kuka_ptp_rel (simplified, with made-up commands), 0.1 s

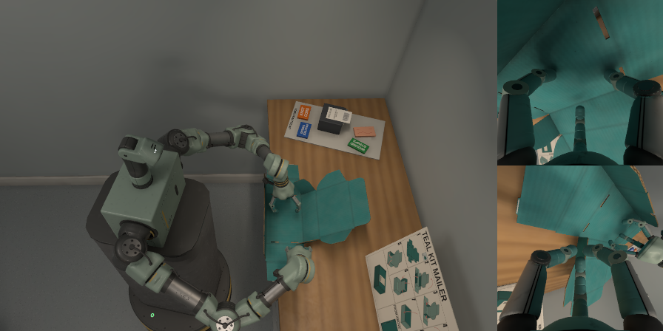R joints 68 21 -56 79 119 -101 -19, 573 -13 960, -2 57 -82, -18 81 56, 11, tips 0 -14 147, 12 7 146, -11 7 146. L joints 47 43 -45 114 100 -121 8, 502 227 876, 25 -12 -96, -7 99 -14, 81, tips 0 49 147, 42 -25 147, -42 -24 147. Torso joints 364. Base. Camera 509 -607 2356, -12 56 -82, 98 21 0

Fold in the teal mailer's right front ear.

R: PTP_REL {A1 -4.43, A2 3.72, A3 1.22, A4 8.14, A5 -6.69, A6 5.33, A7 6.65}
L: PTP_REL {A1 -0.07, A2 -0.05, A3 -0.05, A4 0.04, A5 -0.11, A6 0.05, A7 0.04}
L: GRIP(81.9)
